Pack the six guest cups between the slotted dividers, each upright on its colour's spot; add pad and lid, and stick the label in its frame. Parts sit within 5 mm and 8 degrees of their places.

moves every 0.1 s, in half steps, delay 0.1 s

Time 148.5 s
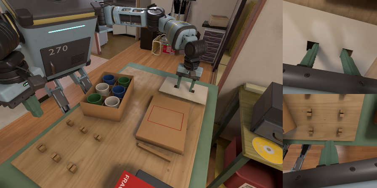C540 R427578319500600499479499402000e351518312 L561605397500600500409500542053e521539461

L487404499500506500500
L472408494502512501500e496448509
L445434486502522501500e494454513
L421462479499532502500
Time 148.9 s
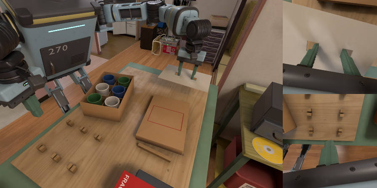C540 R427577319500600499479499402000e351518312 L557585396501600500413500549053e521530464

L412488481501536503500
L413492480500538500500
L413500480500538500500
L412500477499536502500e496490494
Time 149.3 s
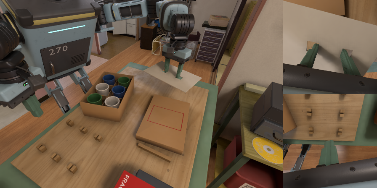C540 R427577319500600499479499402000e351518312 L537582392501600501429500571053e521525466

L411502479499536502500e494486489
L411500479502536501500
L411500479502538501500
L413500478499538502500
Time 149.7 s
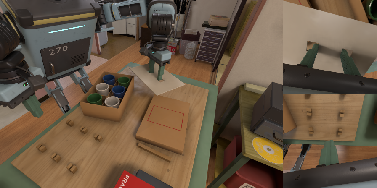C540 R427577319500600499479499402000e351518312 L518582387501600501452500588053e520523464

L413500480499536502500
L411500479500536500500e486490467
L411500479500538500500e483488461
L413498480499538502500
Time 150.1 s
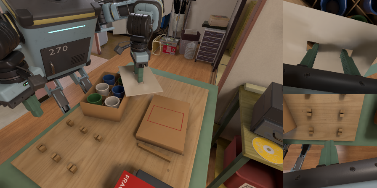C540 R427577319500600499479499402000e351518312 L498582383501600500479500598053e517522457

L411500479499536502500
L413502480500536500500
L419508480502534501500
L427514482502530501500e474498455
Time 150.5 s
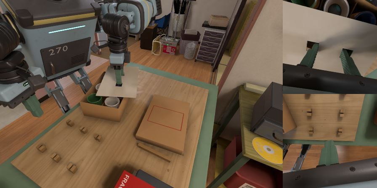C540 R427577319500600499479499402000e351518312 L479582378501600500507500600053e513522448

L450520488500520500500e483502470
L472522494499512502500
L489516499499506502500
hold
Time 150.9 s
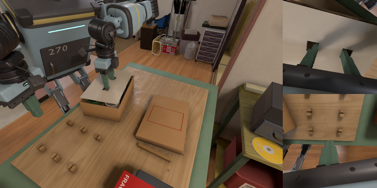C540 R427578319500600499479499402000e351518312 L469587376500600501521499598053e509523441

L500500500
hold
hold
L503508499
L503516499500498500500
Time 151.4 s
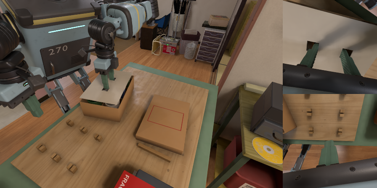C540 R427577319500600499479499402000e351518312 L469587376500600500521500598053e509523441

L503520499
L500518500
L500516500
L500512500498500499511
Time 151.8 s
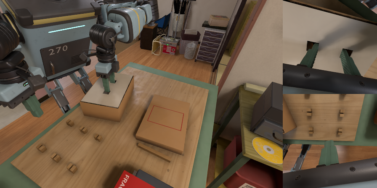C540 R427577319500600499479499402000e351518312 L470591376500600500520500598053e509525440

L500506500
L500502500500500500500
hold
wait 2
R520502500499500497500 L504482502
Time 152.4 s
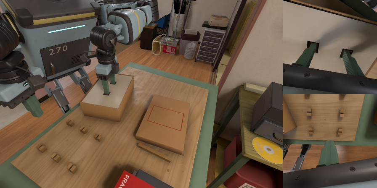C540 R427577319500600499479499402000e351518312 L470592376500600500520500598064e510526440

R543504498499502493500 L513466501
R570504497497504488500 L542458500500502500500
R593506494494504484500 L572460500500504500460e515482534
R608506495495504482500 L594474501500506500460e518490537
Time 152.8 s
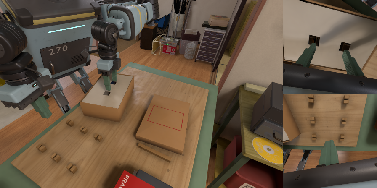C540 R436578318505600498478499402000e357518311 L474586376501600500521500598064e511524443

R613508495496504480500 L605488502500506500460e520502538
R613508495494504480500 L608496504500506500460
R613504493494504480500 L607500503500506500472
R613506493495504478500e573504518 L607502503500506500500
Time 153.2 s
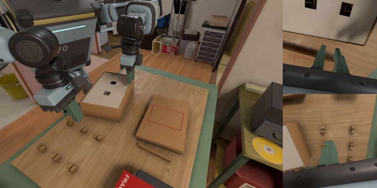C540 R460580317518598493475498403000e373518313 L496582376500600500525500597014e515524450

R613508493495506478500e571506522 L607500501501506498500
R613506493494506480500 L609500502501506498500
R613508493494504480500 L608504504500506500500
R615506494494504480500 L605516502498506499500
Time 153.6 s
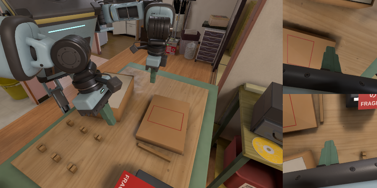C540 R485581315532594488471497404000e391520318 L519583377500600500530500595000e517527453

R613508493494506480500 L597528500499506497500
R609520493494506480500 L570550501501506498500e495526482
R600536493494504480500 L538568500e497532488
R569558494496502485500 L514562498e499530493
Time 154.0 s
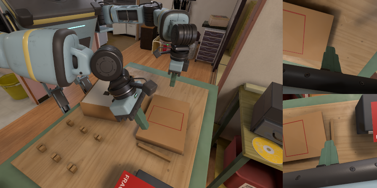C540 R510583313545587482468498405000e408528326 L540589377499600500534500594000e516532450

R536570494497502492500 L505540498
R512564497 L498520499
R503542499
R498520499
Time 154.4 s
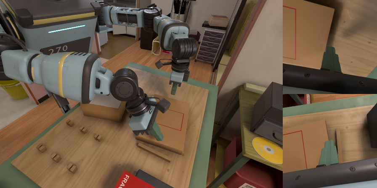C540 R520597312551584480466498406000e416538332 L542599377500600500534500594000e516537449

hold
hold
hold
R500514496 L501512503
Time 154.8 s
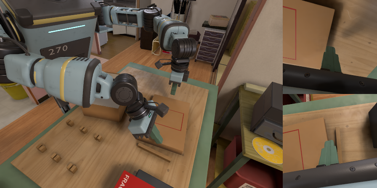C540 R519599312551584480466498406000e416539332 L542599377500600500534500594000e516537449

R500528491 L502524505
R500538496 L503534503
R501536503 L502532501
R501528507 L498530499
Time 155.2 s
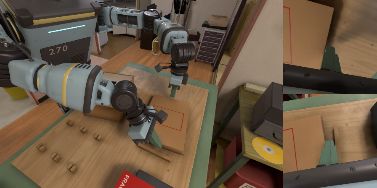C540 R519605311551584480466498406000e416542332 L542604378500600500534500594000e517540450

R502518505 L497524497
L496514494
R501504503 L497506492
L497502492
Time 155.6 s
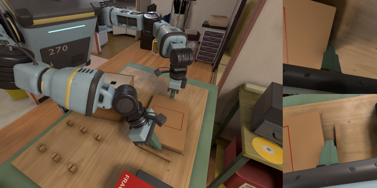C540 R520608312551584479466497406000e417545333 L542608377500600500534500594000e516543449

hold
hold
R501486503 L496488494
R501468503 L498468495
R502440505 L498440495e500466500
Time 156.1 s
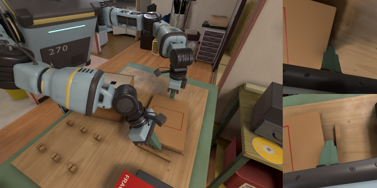C540 R520608312551584479466497406000e417544333 L542607377500600501534499594000e516542448

R501422507 L497422497e498456504
R499410506 L495410497e497452505
R493410510 L486408502e500454515
R470424522503498499500 L460424515497498501500e511458534
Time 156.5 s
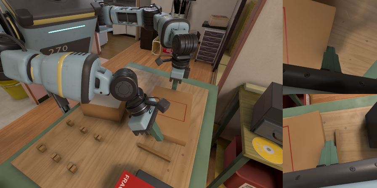C540 R519593312551584479466497406000e415536331 L541592377500600500534500594000e516534449

R445448534503496499500 L432450528499496502500
R431470541500494500500 L415468536499496502500
R426486545500492500500e433460465 L409484540499496502500e514476551
R426494545503492499500e435468468 L409494540499494502500
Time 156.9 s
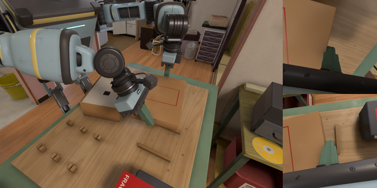C540 R509581317551584480468497405000e404525324 L529580383500600500532500595000e519527459

R424496546502494501500e436472473 L408498541499494502500
R423498544502494501500e440476477 L409496540500494500500
R424498545502492501500 L409498540
R423500544502492501500 L407498539499496502500
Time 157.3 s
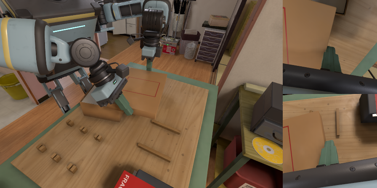C540 R493581326552584483472498404000e390519318 L510580392501600500527500596000e521523468

R424500545502494501500 L409498540499494502500
R424502545502494501500 L409502540499494502500e498488508
R424506545502494501500 L412506539499494502500e497486503
R433514540500494500500e454500490 L420514536e499492497
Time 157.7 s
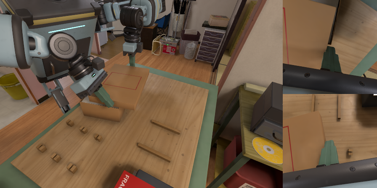C540 R476581335552584485476498403000e378517314 L491580402501600500524500597000e521521472

R445522534500494500500e467506491 L434522529499496502500
R465524524e481508493 L459524518
R483526514502498501500e494512495 L479524508
R495516506e499508497 L493514501
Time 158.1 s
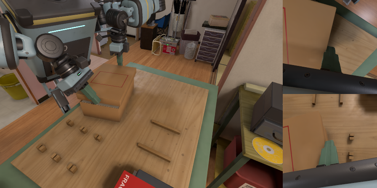C540 R464585341553584487479498402000e370518312 L477585408500600500521500598000e521521471

Re502500501 L496504498500500500500
hold
hold
hold
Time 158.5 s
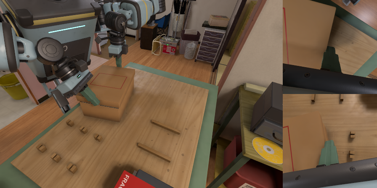C540 R464587341553584487479498402000e370519312 L476586409500600500521500598000e521522470

R504496506499500506500 L503500497497500507500
R506492507499500513500 L507504499496500514500
R507494508497498512500 L508508502497500512500
R506502507498498508500 L504512500497500507500
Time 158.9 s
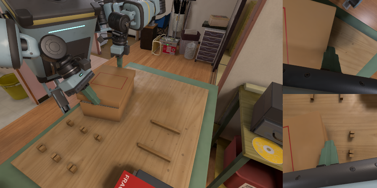C540 R464586342548587486479496402000e373517313 L477587409494600499521502598000e522524473

R498504504 L497508497
R494504499 L493504492
R492502498 L491500491
R492502498 L493500492
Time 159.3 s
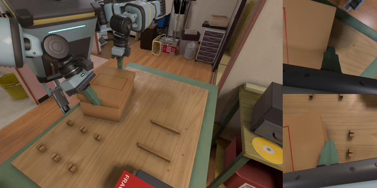C540 R464587342546588486479495402000e374517314 L476589409492600499521503598000e522526474

R496506500502500496500 L496500494499500497500
R497514501503500493500 L498502495501500494500
R497520501504500491500 L498506495502502490500
R499522502504500491500 L500510496502502490500
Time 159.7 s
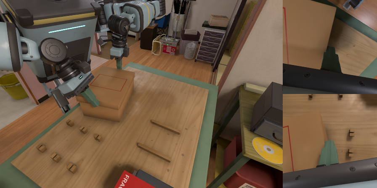C540 R463589341549586487479497402000e372519313 L476590408496600500521501598000e522525471

R500524504503500493500 L501516498503500495500
R502524505e502510496 L501518498
R503518503503498499500 L501518498
R503512503 L501514498498500499500
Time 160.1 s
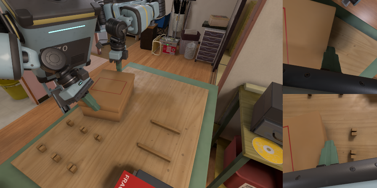C540 R463595341552585488479499402000e371523311 L476593408499600502521498598000e521526468

R500508504501500498500
L499502497
hold
hold
R499500497 L501498503
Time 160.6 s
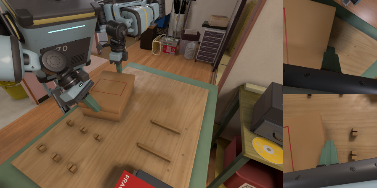C540 R463596341553584488479499402000e372524311 L476594409500600501521499598000e522527468

R497492492 L503494508
R498468490 L502476510
R502444492503502499500 L505458509e497474516
R507442475512508497500 L522446519500494500500e497466536
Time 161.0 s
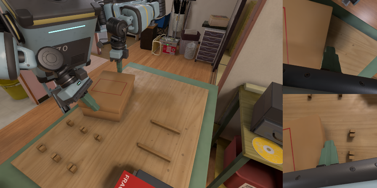C540 R463591340553584489479500402000e369523311 L476591410499600501521499598000e522526470

R512450450523516493540 L545444532500490500500e500474562
R517470439527520490540 L563456544500488500500
R517486439529522489540 L571468550500486500500
R518494438529522489528e478520494 L571476550500484500500
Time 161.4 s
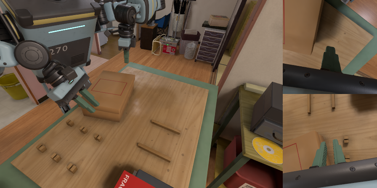C540 R466582329557582496468518407023e362521311 L487580418499600500514500599000e522521483

R516494437529522489500e480518495 L563484544502486501500
R516496437529522489500e485522495 L547490532503490499500
R516496437529522489500 L527492519501494498500
R517496435529522489500 L514496509
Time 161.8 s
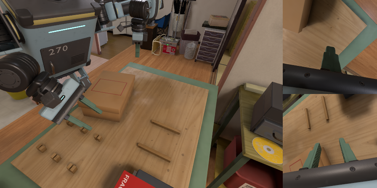C540 R469581316564577504456541420044e358526309 L499577426499600501504499600000e522523498

R519494436529520489500
R519496436529520489500
R517496435529522489500
R516494437528522491500
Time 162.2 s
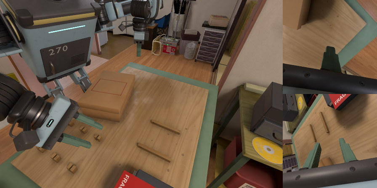C540 R473580301571570510448561440044e358532308 L500577427499600501504499600000e521523500

R516494437528522491500
R519494436529522489500
R517496435529522489500
R517496435529522489500
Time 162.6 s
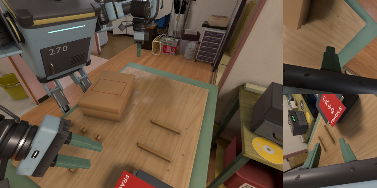C540 R477578287578561512446576464044e361538308 L500577427500600501504499600000e521523500

R517500435527522488500
R517516439527520490500
R513532447523518493500
R509538467513512495500
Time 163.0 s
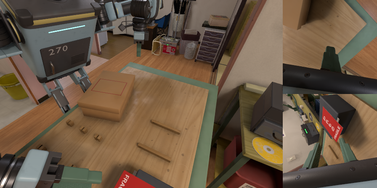C540 R480581274584553511448585489044e367545308 L500577427500600501504499600000e521523500

R504534486506504496500
R501518498
hold
hold
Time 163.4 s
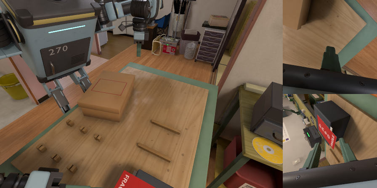C540 R481586271586550511450586495044e371550309 L500577427499600501504499600000e521523500

hold
R509506500
R522512501499502502500
R529518504
R531520503498502499500
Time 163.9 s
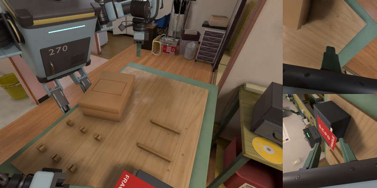C540 R483587271586551510450586495044e373551310 L500577427500600501504499600000e521523500

R528520502
R519514502
R510506502
hold
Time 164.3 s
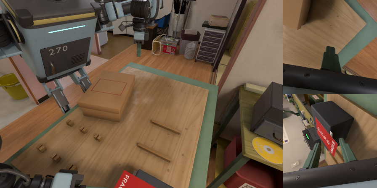C540 R489591271586550509450586494044e379553311 L500577427499600501504499600000e521523500

hold
R500500500500500500460
R500500500500500500460
R500500500500500500460
R500500500500500500470
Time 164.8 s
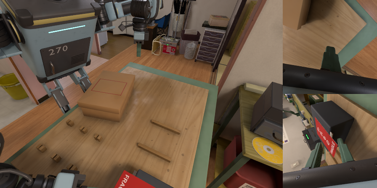C540 R489591271586550509450586494030e380553312 L500577427499600501504499600000e521523500

hold
hold
hold
hold
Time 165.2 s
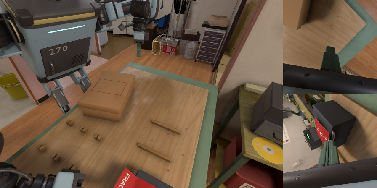C540 R489590272586550509451587494000e380553312 L500577427499600501504499600000e521523500

R496488498
R498464499
R499428502
R498412508
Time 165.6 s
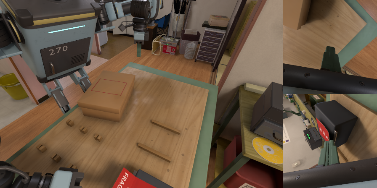C540 R489587271586550509450587495000e379551311 L500577427499600501504499600000e521523500

R492414536503498503500e468436492
R484434572506496505500e452438489
R479458594508498506500e445454490
R477480608510496507500e448466494
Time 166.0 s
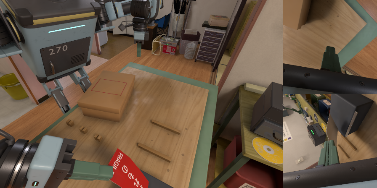C540 R487569279585551511449586496000e372539309 L500577427499600501504499600000e521523500

R479488613511496505500e455466497
R478496615510496507500e462464502
R479492613510494507500e474464504
R477496613512494508500e478464505
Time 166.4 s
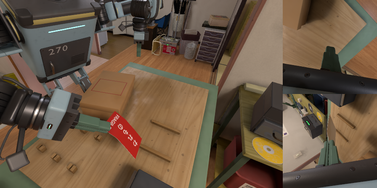C540 R483566303582554516445583501000e362530309 L500576427499600501504499600000e521523500

R477496613512496508500
R477492613510496507500
R477494613510494507500
R477494613510494507500
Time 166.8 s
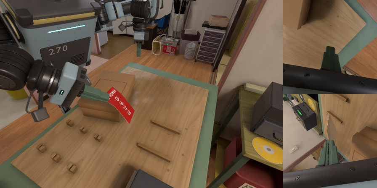C540 R478565328579557523441580506000e358521310 L500577427499600501504499600000e521523500

R477496613512496508500e507468510
R475498612512496508500e512492503
R477506604510496507500e518504499
R480514592508496506500e523510497
